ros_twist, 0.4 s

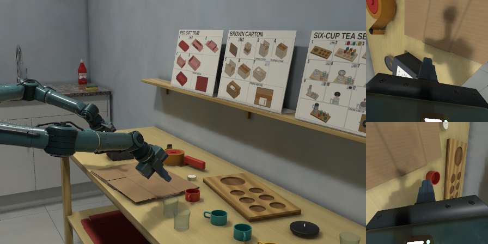R 721 -113 91, 64 16 -75, 73 18 66, 0. L 604 355 84, 47 15 -87, -84 -21 -50, 0. Base. Camera 286 -1507 616, 33 92 -21, 94 -33 1

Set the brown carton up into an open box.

right_twist: {linear: {x: 0.023, y: -0.002, z: -0.023}, angular: {x: 0.00, y: -0.01, z: 0.00}}
right_gripper: {position: 0.000}
left_twist: {linear: {x: 0.019, y: 0.012, z: -0.022}, angular: {x: -0.02, y: 0.02, z: 0.00}}
left_gripper: {position: 0.000}
cmd_vel: {linear: {x: 0.000, y: 0.000}, angular: {z: 0.000}}
